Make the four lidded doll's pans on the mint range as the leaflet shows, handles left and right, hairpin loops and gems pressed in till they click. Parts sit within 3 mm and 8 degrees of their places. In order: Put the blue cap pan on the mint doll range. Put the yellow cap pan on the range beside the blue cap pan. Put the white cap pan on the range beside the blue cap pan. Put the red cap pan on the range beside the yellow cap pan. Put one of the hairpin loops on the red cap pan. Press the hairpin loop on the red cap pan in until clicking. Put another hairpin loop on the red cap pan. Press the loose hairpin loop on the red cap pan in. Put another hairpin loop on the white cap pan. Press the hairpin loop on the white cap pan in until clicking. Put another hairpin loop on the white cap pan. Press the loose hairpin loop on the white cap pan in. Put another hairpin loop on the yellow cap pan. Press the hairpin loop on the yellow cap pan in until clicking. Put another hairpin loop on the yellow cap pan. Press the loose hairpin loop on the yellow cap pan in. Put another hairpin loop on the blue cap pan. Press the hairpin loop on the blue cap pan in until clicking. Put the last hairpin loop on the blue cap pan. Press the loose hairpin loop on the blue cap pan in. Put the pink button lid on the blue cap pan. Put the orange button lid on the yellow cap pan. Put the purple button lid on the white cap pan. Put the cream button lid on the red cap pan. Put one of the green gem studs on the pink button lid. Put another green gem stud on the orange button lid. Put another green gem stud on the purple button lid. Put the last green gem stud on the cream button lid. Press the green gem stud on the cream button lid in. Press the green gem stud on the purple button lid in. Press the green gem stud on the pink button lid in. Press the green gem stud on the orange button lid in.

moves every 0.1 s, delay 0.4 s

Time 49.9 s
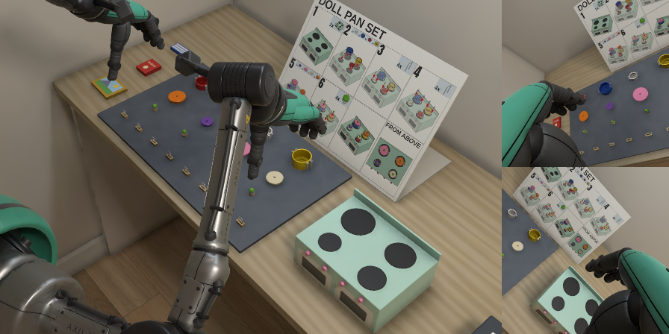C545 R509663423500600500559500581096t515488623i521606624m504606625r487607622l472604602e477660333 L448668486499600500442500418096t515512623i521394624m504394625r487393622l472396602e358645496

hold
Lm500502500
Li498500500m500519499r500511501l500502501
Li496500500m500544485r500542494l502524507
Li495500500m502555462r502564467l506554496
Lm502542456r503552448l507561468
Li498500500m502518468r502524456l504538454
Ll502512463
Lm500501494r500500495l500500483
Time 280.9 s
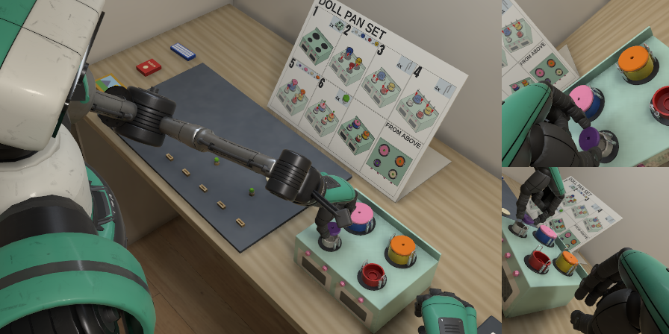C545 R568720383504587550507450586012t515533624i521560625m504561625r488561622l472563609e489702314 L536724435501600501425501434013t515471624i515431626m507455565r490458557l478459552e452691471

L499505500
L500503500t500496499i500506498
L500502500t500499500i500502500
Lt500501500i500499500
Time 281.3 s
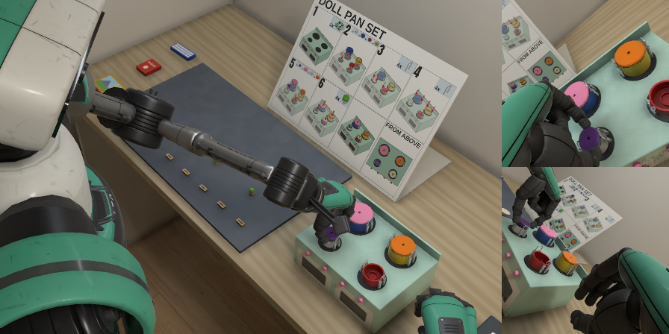C545 R568720383504587550507450586012t515533624i521560625m504561625r488561622l472563609e489702314 L536727435501600502425502434013t515471624i515431626m507455565r490458557l478459552e451692471

Lt500501500i500498500
Lt500502500i500498500
Lt500502500i500497500
Lt500506500i500496500m500500501r500501501l500500501
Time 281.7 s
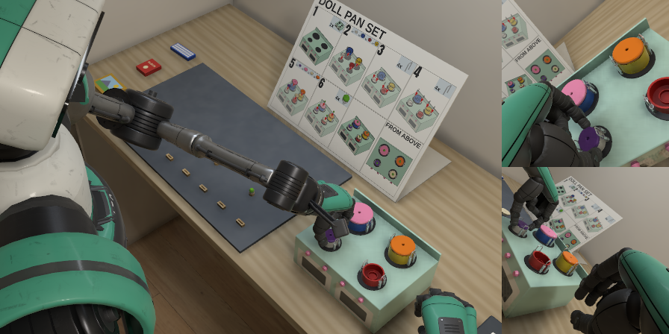C545 R568720383504587550507450586012t515533624i521560625m504561625r488561622l472563609e489702314 L536728435501600502425502434014t515472624i515431626m507455565r490458557l478459552e450693471

L500499500i500498500m500501505r500500503l501502503
Lm500500506r500500504
Lm500500506r500501503l500501505
Lm500500505r500501502
Lr500500502
Lr500500502l501500502
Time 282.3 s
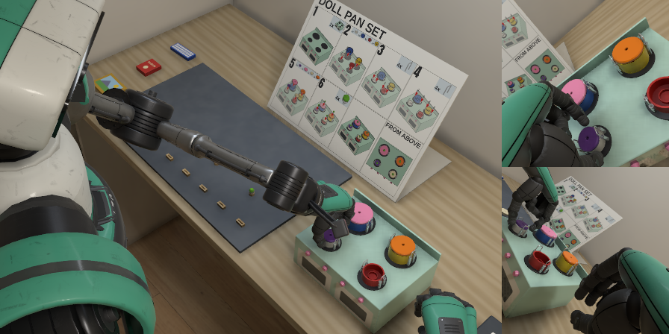C545 R568720383504587550507450586012t515533624i521560625m504561625r488561622l472563609e489702314 L536728435501600502425502434022t515478624i515426626m507456568r490458559l479460554e450693471

Lr500500502
Lr500500502
L500499500r500500502
L500494500
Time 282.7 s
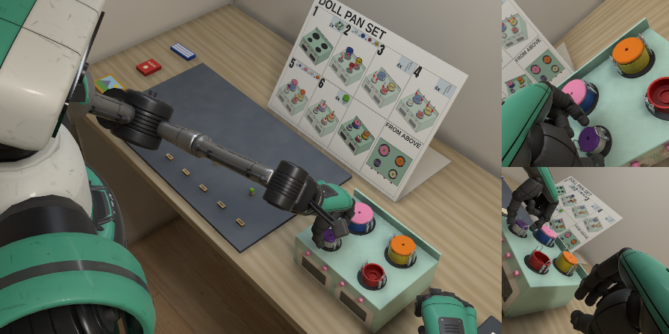C545 R568720383504587550507450586012t515533624i521560625m504561625r488561622l472563609e489702314 L536728435501600502425502434023t515479624i515427626m507456574r490459563l479461559e450693471

L500488500r500501501
L499482502500502500500r500501501
L497479506500504500500
L493482516500505500500
L489488528500507501500t500503500i500498500e482490527
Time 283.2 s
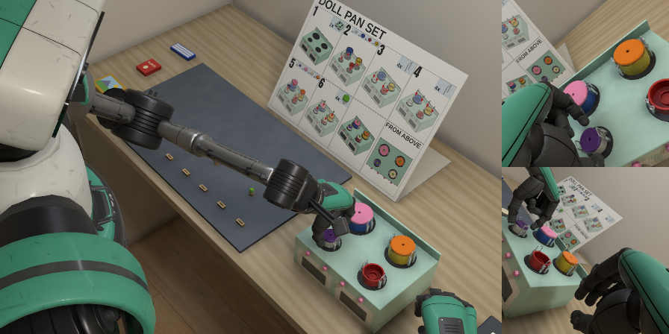C545 R568720383504587550507450586012t515533624i521560625m504561625r488561622l472563609e489702314 L536727435501600502425502434023t515479624i515427626m507456574r490459565l479461559e451692471

L484496539500508501500t500507500i500494500e471487534
L481502546500509500500t500506500
L480510547499509500500
L480516545499509500500
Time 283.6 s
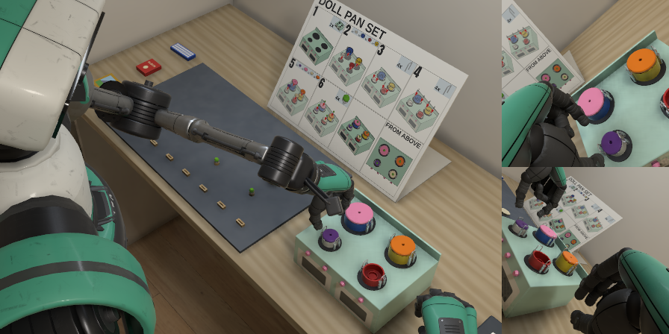C545 R568721383504587550507450586012t515533624i521560625m504561625r488561622l472563609e489702314 L534719439502600502421502439023t515479624i515427626m507456574r490460566l479461559e449690475

L481522543500510500500
L482526542500510501500
L483528542499509501500
L483528541499508500500
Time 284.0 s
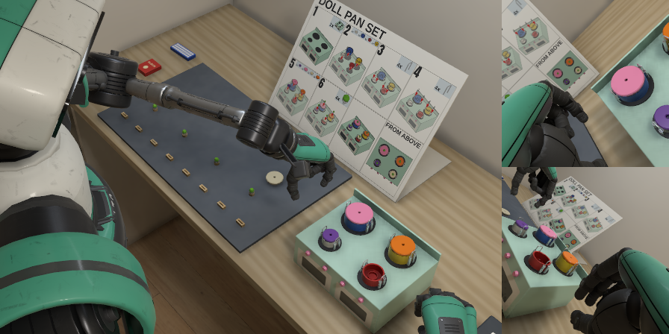C545 R568720383504587550507450586012t515533624i521560625m504561625r488561622l472563609e489702314 L526721459501600501413502450032t515485624i515421626m507456574r490460566l479461559e434684489

L484526538500508499500
L485523534500508500500
L489517525500506500500
L494510515
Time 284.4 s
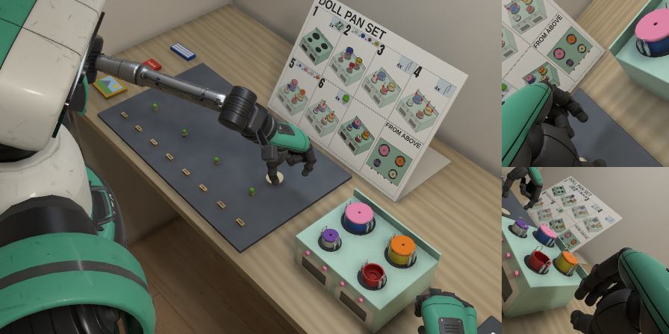C545 R568720383504587550507450586012t515533624i521560625m504561625r488561622l472563609e489702314 L519732477500600500407500464032t515485624i515421626m507456574r490460566l479461559e418676497

L497504507500501500500
L499501502
hold
hold
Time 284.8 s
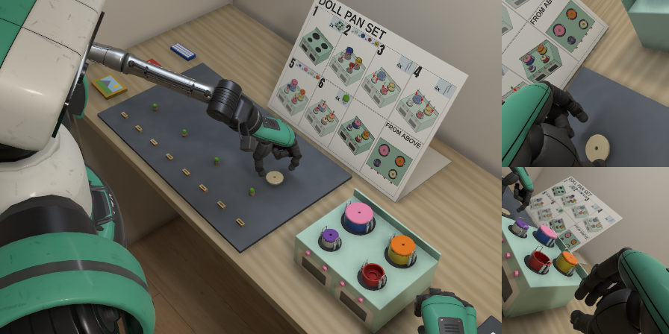C545 R568720383504587550507450586012t515533624i521560625m504561625r488561622l472563609e489702314 L513741490500600500404500473032t515485624i515421626m507456574r490460566l479461559e410670500

L500503500
L499507500e502500500
L499512500
L499514501
L499513501
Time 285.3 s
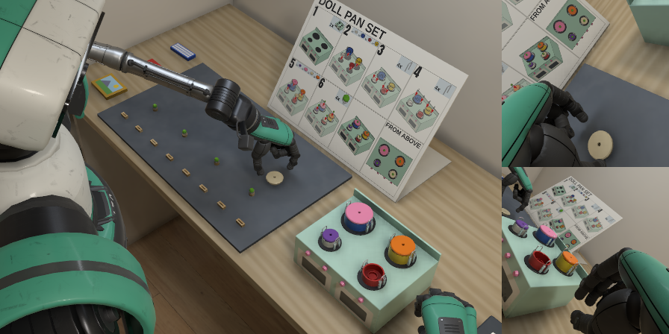C545 R568720383504587550507450586012t515533624i521560625m504561625r488561622l472563609e489702314 L513742491500600500403500474032t515485624i515421626m507456574r490460566l479461559e409669501

L500508500
L500504500
hold
hold
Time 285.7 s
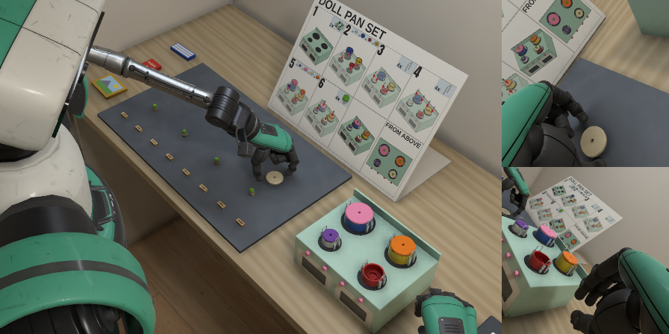C545 R568720383504587550507450586012t515533624i521560625m504561625r488561622l472563609e489702314 L512747491500600500404500474032t515485624i515421626m507456574r490460566l479461559e410671500

Lt500496500i500503500
Lt500494500i500505500
Li500505500
Lt500495500i500505500
Lt500496500i500506500
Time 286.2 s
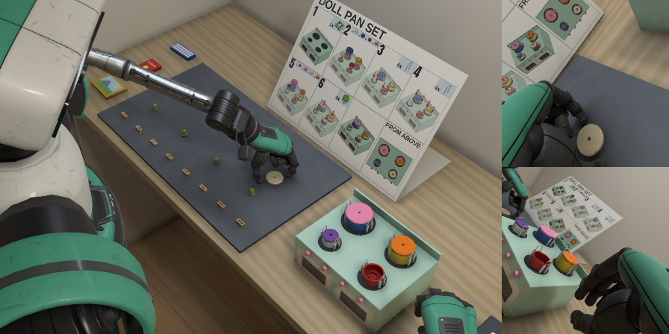C545 R568720383504587550507450586012t515533624i521560625m504561625r488561622l472563609e489702314 L512749491500600500404500474032t515485624i515421626m507456574r490460566l479461559e410672500

Lt500496500i500506500
Lt500499500i500503500
Lt500496499i500505499r500500499
Lt501493498i501508498m500500497r500500497l500500498
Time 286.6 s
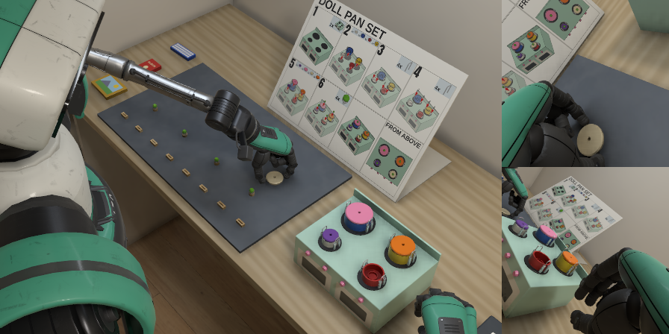C545 R568720383504587550507450586012t515533624i521560625m504561625r488561622l472563609e489702314 L512749491500600500404500474023t515479624i515427626m507456574r490460566l479461559e410672500

Li501507498l501500497
Lt501491499i501508499m500500497r500500497
Lm500500497r500500497l501499497
Lt500492499m500500497r500500497
Lt500493499i501506499m500500497r500500497l500500498
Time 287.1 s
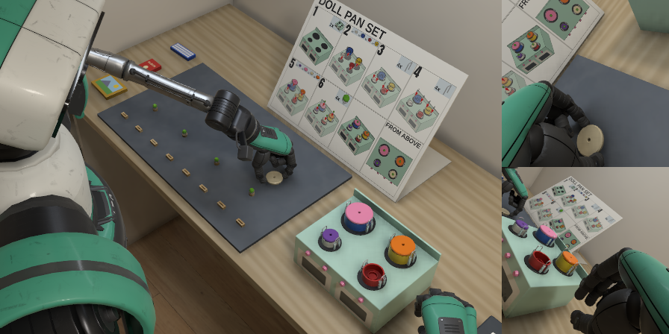C545 R568720383504587550507450586012t515533624i521560625m504561625r488561622l472563609e489702314 L512749491500600500404500474020t515478624i515430625m507456572r490460564l479461558e410672500

L500495500t500495499i500505499m500500497r500499498l500499498
L500489499m500500499l500499499
L503478495r500499500l500499500
L506469489l500500501
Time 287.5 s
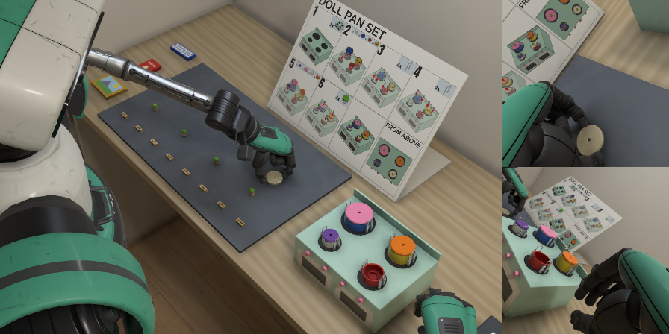C545 R568720383504587550507450586012t515533624i521560625m504561625r488561622l472563609e489702314 L512749491500600500404500474020t515478624i515430626m507456569r490460561l479460555e410672500

L512467479
L518470468
L522472462
L523472459
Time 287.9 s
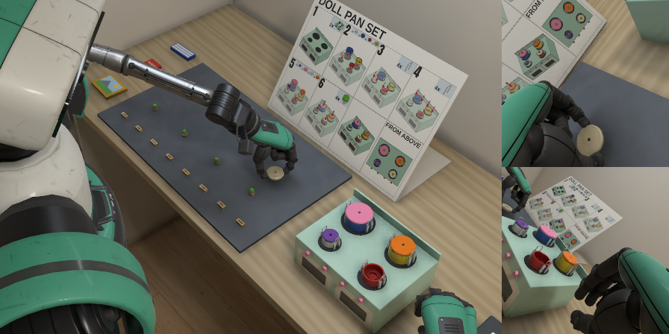C545 R568720383504587550507450586012t515533624i521560625m504561625r488561622l472563609e489702314 L513742489500600500404500474020t515478624i515429626m507456567r490459560l479459554e410670500

L523473458
L523475457e535514488
L523480455
L524484454
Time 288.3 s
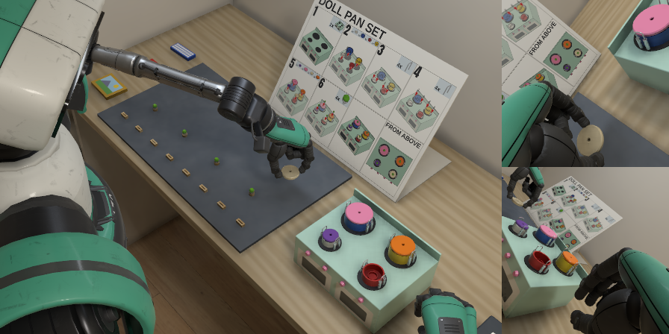C545 R568720383504587550507450586012t515533624i521560625m504561625r488561622l472563609e489702314 L521730476500600500404500474020t515478624i515429626m507456567r490459560l479460554e416673499

L525491452
L526495451
L526498451
L525499452e537505469
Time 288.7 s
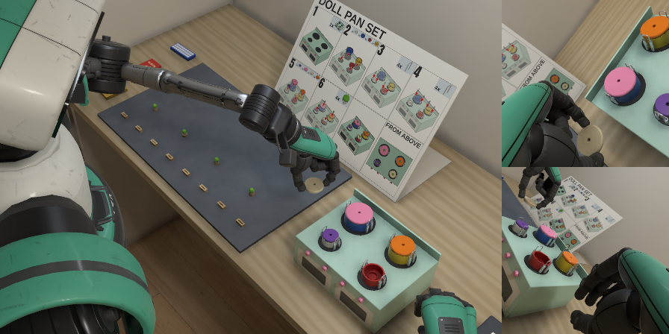C545 R568720383504587550507450586012t515533624i521560625m504561625r488561622l472563609e489702314 L531720457500600500404500474020t515478624i515429626m507456567r490459560l479460554e431680493

L524499453e535501468
L524500455e532500467
L520502462t499494499i501506499
L515506471t499493499i501507499
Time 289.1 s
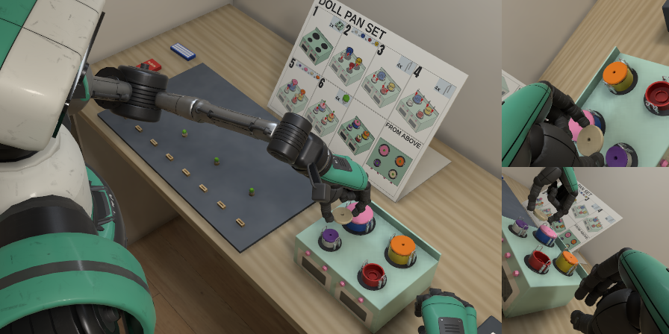C545 R568721383504587550507450586012t515533624i521560625m504561625r488561622l472563609e489702314 L544718433500600500404500473020t515478624i515429626m507456567r490459560l479460554e453686477

L508510484i501508498m500500499r500499499l500500499
L503513493t501492499r499499498
L500509499t501493499i501507499m500500498l500499498
Lt502495499i501504499m499500500l501500500
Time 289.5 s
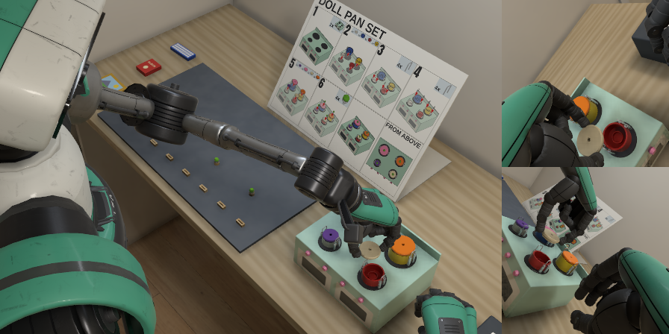C545 R568721383504587550507450586012t515533624i521560625m504561625r488561622l472563609e489702314 L552719418500600501404500473020t514478624i515429626m507456567r490459560l479460554e462686467

Lm500500501r500500501
Lt501495499m500500502
L500500500r500501502l500500501
L500503500
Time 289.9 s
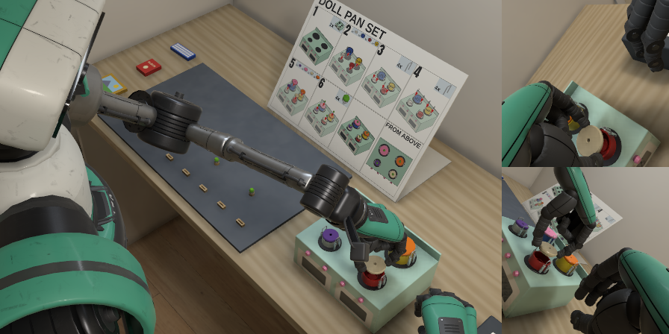C545 R568720383504587550507450586012t515533624i521560625m504561625r488561622l472563609e489702314 L553723415500600500404500473020t514478624i515430626m507456565r490458558l478459553e464687463

L500507500
L500509500
L500509500
L500507500
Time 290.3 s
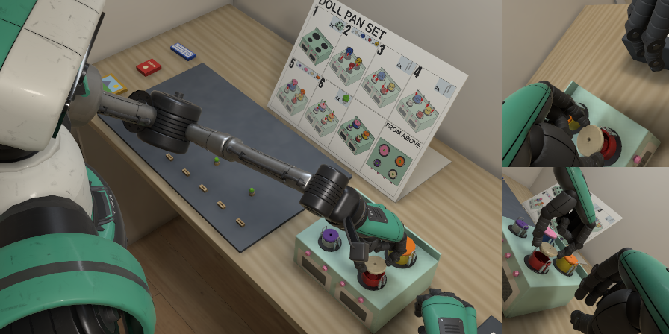C545 R568720383504587550507450586012t515533624i521560625m504561625r488561622l472563609e489702314 L553723415500600500404500473020t515478624i515429625m507456567r490459560l478459554e464687463

L500505500t500496500i500504500
Lt500499500i500501500
Lt500501500i500499500
Lt500501500i500499500
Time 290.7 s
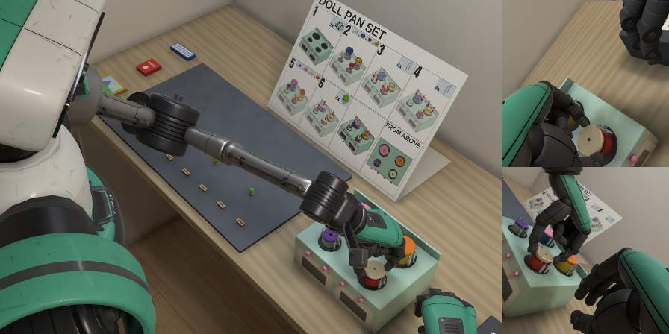C545 R568720383504587550507450586012t515533624i521560625m504561625r488561622l472563609e489702314 L553727415500600500404500473020t515478624i515429625m507456567r490459560l478459554e463688462

Lt500502500i500498500
L500500500t500503500i500498500
Lt500504500i500496500
Lm500500503r500500502l500500502
Li500497500m500500505
Lm500500505r500499503
Lm500500504r500500502l500500502
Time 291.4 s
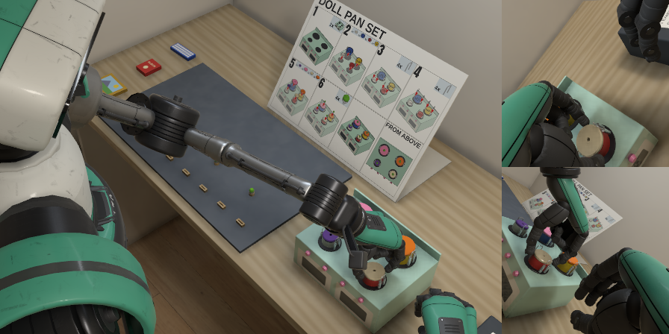C545 R568720383504587550507450586012t515533624i521560625m504561625r488561622l472563609e489702314 L553728415500600500404500473024t515480625i515427626m507456567r490459560l478459554e463688462

Lr500500502
Lr500500502
Lr500500502l501500501
hold
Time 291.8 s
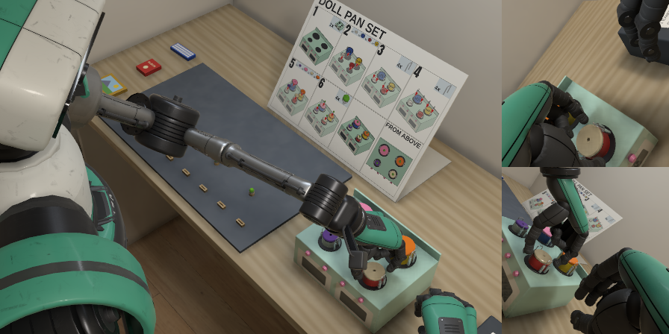C545 R568720383504587550507450586012t515533624i521560625m504561625r488561622l472563609e489702314 L553728415500600500404500473029t515483625i515423626m507456572r490459562l478459556e463688462

L500499500r500501501
L500493500l500501501
L499486501
L496479504
L492477509t500497500i500503500
L485483518t500491500i500509500e491496519
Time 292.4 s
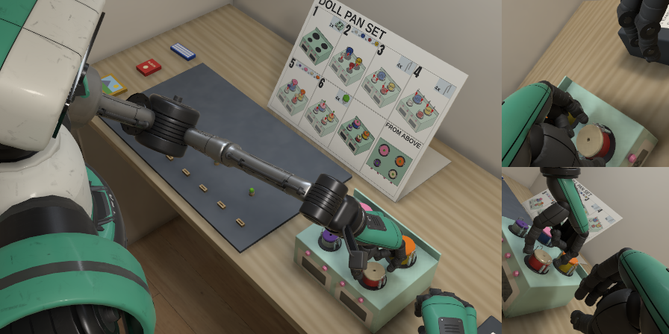C545 R568720383504587550507450586012t515533624i521560625m504561625r488561622l472563609e489702314 L553728415500600500404500473029t515483625i515423626m506456574r490459566l478460558e463688462

L478492526t500488500i500512500e482498526
L471498533500499501500t500497499i500503499l501500500e473500531
L467500538t500495499i500505499m500500498r500500498l501500499
L466500539t500497500i500504500m500500501r500500501l501500500
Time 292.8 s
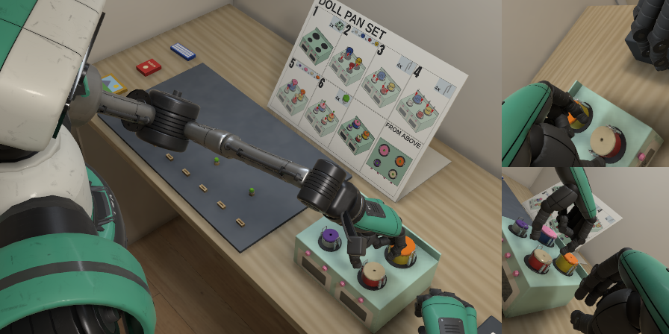C545 R568720383504587550507450586012t515533624i521560625m504561625r488561622l472563609e489702314 L552720417500600500404501473028t515483625i515423626m506456574r490460566l478461559e463687464

L466501539t500498500i500503500m500500501r500500501
L467503540500499500500t500497500i500502500r500500501
L467505540t500497499i500504499m500500499r500500499
L467510539t500499500i500501500m499500500r500500499
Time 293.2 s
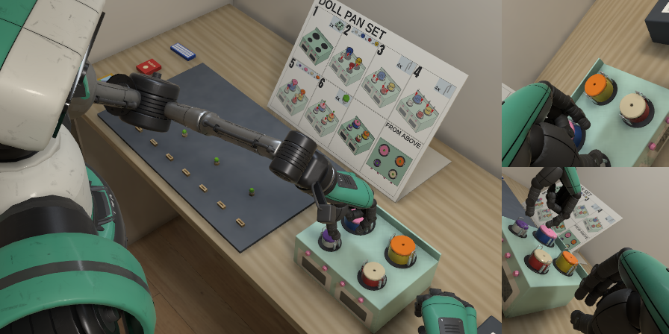C545 R568721383504587550507450586012t515533624i521560625m504561625r488561622l472563609e489702314 L540718430500600501404500472016t515475624i515432625m507456574r490460566l479461559e452686477

L467515538500499501500t500499500i500501500e456478524
L468520536t500498500i500502500m500500498r500500498l500500498e458475520
L470523535t500500501i499500500m501500500r500500501l500500501e460474516
L471525534499499500500t500497500i500503500m500500498r500500499l500500499
